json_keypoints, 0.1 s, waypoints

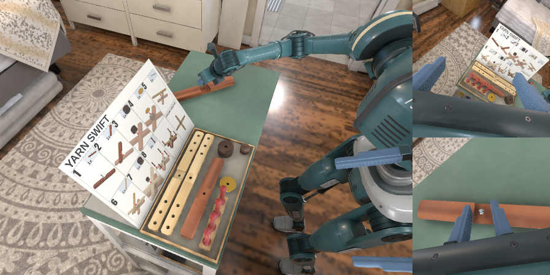R 555 -394 60, 40 -45 -80, -73 -68 1, 30. L 336 298 463, 86 -9 -50, 1 -98 21, 110. Base. Camera 523 434 777, 1 -60 -80, -100 -5 2
{"right": {"points": [506.9, -341.0, 156.2, 573.6, -377.4, 60.0, 536.6, -411.6, 60.5]}, "left": {"points": [232.0, 309.1, 522.5, 336.4, 234.4, 476.2, 334.7, 361.6, 449.5]}, "base": [0.0, 0.0, 0.000]}

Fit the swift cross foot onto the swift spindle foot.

{"right": {"points": [506.1, -335.3, 170.3, 573.5, -372.7, 74.9, 536.2, -406.5, 75.1]}, "left": {"points": [231.9, 309.1, 522.3, 336.3, 234.5, 476.0, 334.6, 361.7, 449.3]}, "base": [-0.2, -0.3, 0.000]}
